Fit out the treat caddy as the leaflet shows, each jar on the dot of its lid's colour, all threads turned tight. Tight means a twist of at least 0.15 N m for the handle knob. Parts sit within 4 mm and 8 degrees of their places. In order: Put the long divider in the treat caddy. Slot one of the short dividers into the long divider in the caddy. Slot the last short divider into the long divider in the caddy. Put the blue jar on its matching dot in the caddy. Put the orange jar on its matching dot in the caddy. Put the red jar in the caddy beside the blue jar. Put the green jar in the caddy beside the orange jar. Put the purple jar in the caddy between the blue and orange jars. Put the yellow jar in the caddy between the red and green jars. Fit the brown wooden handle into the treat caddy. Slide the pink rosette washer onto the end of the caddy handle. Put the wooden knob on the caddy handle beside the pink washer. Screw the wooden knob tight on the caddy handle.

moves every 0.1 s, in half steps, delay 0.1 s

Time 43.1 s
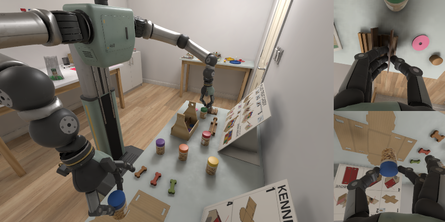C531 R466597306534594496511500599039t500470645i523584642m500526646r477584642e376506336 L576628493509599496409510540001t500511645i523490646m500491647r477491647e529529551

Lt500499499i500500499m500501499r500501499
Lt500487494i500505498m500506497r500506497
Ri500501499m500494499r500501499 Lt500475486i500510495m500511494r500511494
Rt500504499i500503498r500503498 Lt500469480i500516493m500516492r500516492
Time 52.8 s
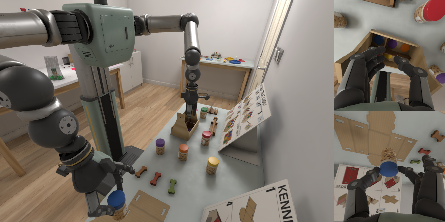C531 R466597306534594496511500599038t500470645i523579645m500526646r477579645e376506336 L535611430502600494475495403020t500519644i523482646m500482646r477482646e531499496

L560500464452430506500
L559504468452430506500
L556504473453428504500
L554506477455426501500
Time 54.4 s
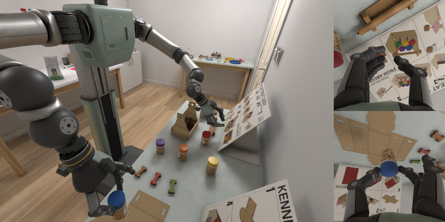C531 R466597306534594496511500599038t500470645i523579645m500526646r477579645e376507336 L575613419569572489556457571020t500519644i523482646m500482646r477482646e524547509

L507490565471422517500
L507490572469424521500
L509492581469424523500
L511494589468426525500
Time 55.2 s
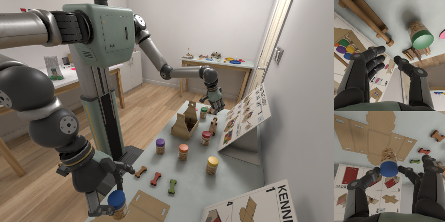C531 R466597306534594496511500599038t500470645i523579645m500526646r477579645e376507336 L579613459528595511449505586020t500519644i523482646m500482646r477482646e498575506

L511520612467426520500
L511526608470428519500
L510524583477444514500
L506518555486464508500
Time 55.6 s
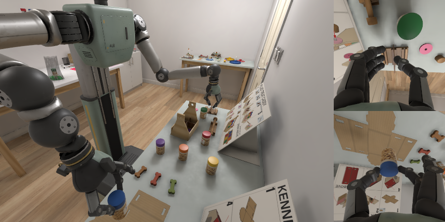C531 R466597306534594496511500599038t500470645i523579645m500526646r477579645e376507336 L580618479512599499415511551020t500519644i523482646m500482646r477482646e493578507

L504508528493482503500
L501500510
hold
hold
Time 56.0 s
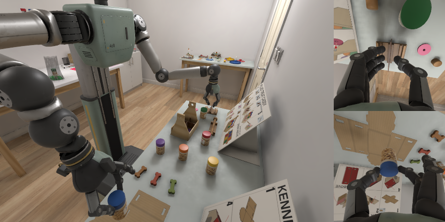C531 R466597306534594496511500599038t500470645i523579645m500526646r477579645e376507336 L581620484509599496409510540020t500519644i523482646m500482646r477482646e493579507

hold
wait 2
L501510505t500498500i500503500m500503500r500503500
L502522508500498500500t500496500i500504500m500504500r500505500
L502528508i500504500m500504500
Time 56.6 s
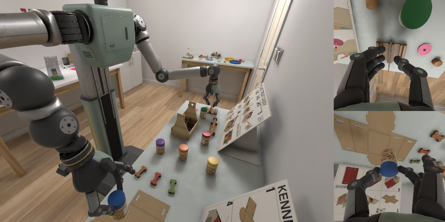C531 R466597306534594496511500599038t500470645i523579645m500526646r477579645e376507336 L581621484510599496409511540019t500519644i523482646m500482646r477483646e493579508

L504526505t500496500i500504500m500504500r500505500
L501520503t500496500i500504500m500504500r500505500
L501514503t500496500i500504500m500504500r500505500
Lt500496500i500504500m500504500r500505500
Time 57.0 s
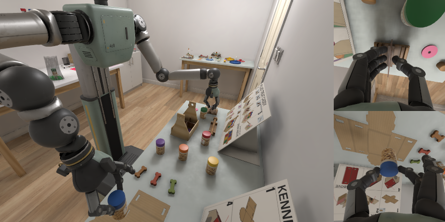C531 R466597306534594496511500599038t500470645i523579645m500526646r477579645e376507336 L582627485509599496409510539010t500515644i523487646m500487646r477488647e493579511

L499500502t500496500i500505500m500504500r500505500
Lt500496500i500505500m500504500r500505500
Lt500496500i500505500m500505500r500501500
Lt500496498i500502499m500502499r500503498
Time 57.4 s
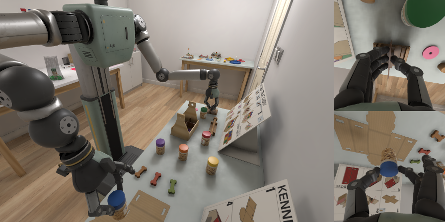C531 R466597306534594496511500599038t500470645i523579645m500526646r477579645e376507336 L582628485510599496409510539001t500511645i523492647m500492646r477493647e493580512

Lt500484492i500508496m500507496r500510495
Lt500474484i500513493m500512493r500516492
Lt500472482i500515492m500514493r500517492
Li500515492m500514493
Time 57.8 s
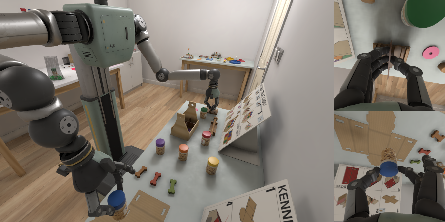C531 R466597306534594496511500599038t500470645i523579645m500526646r477579645e376507336 L582628485510599496409510540000t500509644i523494646m500494646r477494646e493580512

L499490502r500517492
L498478499500502500500
L498448485505504496500
L494422464512506491500
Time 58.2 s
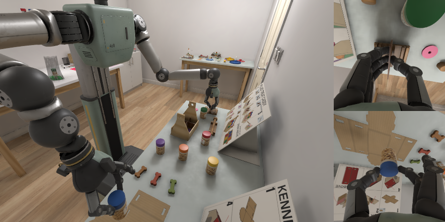C531 R466597306534594496511500599038t500470645i523579645m500526646r477579645e376507336 L582626484510599496409510540000t500508643i523494646m500494645r477494646e493579511

L485424430522510483500
L474444404530516474500
L464464391533520466500
L456482391532524463500
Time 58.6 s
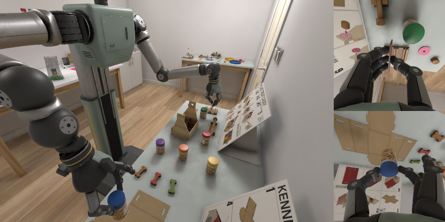C531 R466597306534594496511500599038t500470645i523579645m500526646r477579645e376507336 L578610466526596513416516551000t500508643i523494646m500494645r477494646e496577510

L455496393526530462500
L459506398517534461500e548462501
L465514408508540465500e553456502
L472520415502546471500e558450509
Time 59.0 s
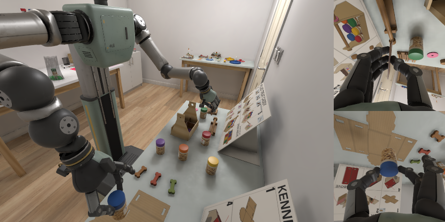C531 R466597306534594496511500599038t500470645i523579645m500526646r477579645e376506336 L571609445554582521433526570000t500508643i523494646m500494645r477494646e503572512

L476522420497556477500
L481518427494570487500
L483508440493582496500
L487494457496586502500
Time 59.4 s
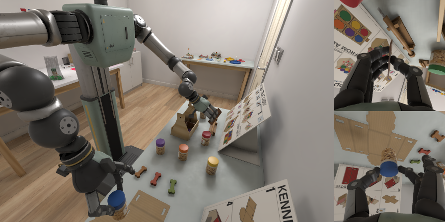C531 R466597306534594496511500599038t500470645i523579645m500526646r477579645e376506336 L566613426571570493473536590000t500508643i523494646m500494645r477494646e517559516

L482478472493586507500
L471466487487580518500
L453462497481570531500
L429466501479558546500e506470560
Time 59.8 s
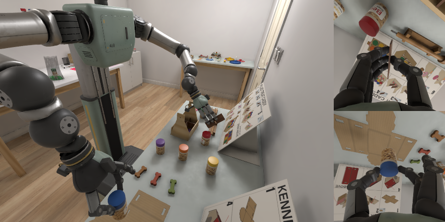C531 R466597306534594496511500599038t500470645i523579645m500526646r477579645e376506336 L560609419545572447532543584000t500508643i523494646m500494645r477494646e528540536

L410478506492550556500e508472521
L399494511518542555500e516468466
L399510523547532543500e523460416
L410522536568526518500e522452373
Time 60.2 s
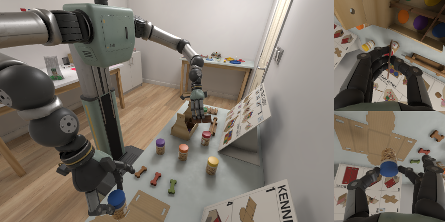C531 R466596306534594496511500599038t500470645i523579645m500526646r477579645e376506336 L539608421496582443539554575000t500508643i523494646m500494645r477495646e532533532

L428524538571520499500e511448359
L448516527558514489500e498454372
L469510516539508486500e492466406
L486502508m500514494r500518491
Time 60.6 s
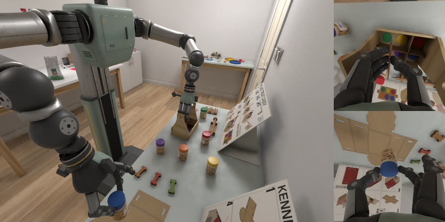C531 R466597305534594496511500599038t500470645i523579645m500526646r477579645e376506336 L526613428491598483548519586000t500508643i523494646m500494645r477495646e533525512

L495498504504502498500
hold
hold
hold
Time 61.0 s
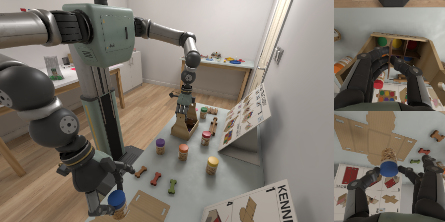C531 R466596306534594496511500599038t500470645i523579645m500526646r477579645e376506336 L524614430495599491550511586000t500508643i523494646m500494646r477495646e532523506

hold
hold
L498498503500500500500
hold
